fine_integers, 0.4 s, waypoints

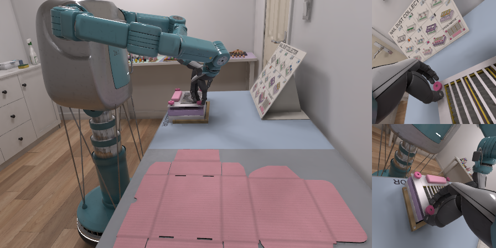R 489 -98 93, -1 0 -100, -60 80 1, 31, tips 15 24 125, 24 69 125, 6 70 126. L 484 99 94, 0 -1 -100, -96 -29 1, 29, tips 15 -25 124, 23 -69 125, 7 -69 125. Base. Camera 564 -1113 418, -13 91 -39, 99 11 -6
48859,-9847,9301,9985,-29721,-112,3051,1526,2378,12456,2392,6891,12508,603,6968,12573,48434,9852,9435,25097,-18711,87,2939,1508,-2477,12398,2343,-6911,12517,679,-6922,12464,0,0,0

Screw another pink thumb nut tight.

48841,-9774,9195,18418,-25424,-12,2151,1526,2978,12456,2392,6491,12608,602,6368,12573,48423,9934,9269,29629,-10225,-42,2361,1508,-2877,12398,2343,-6512,12517,679,-6523,12464,0,-1,0
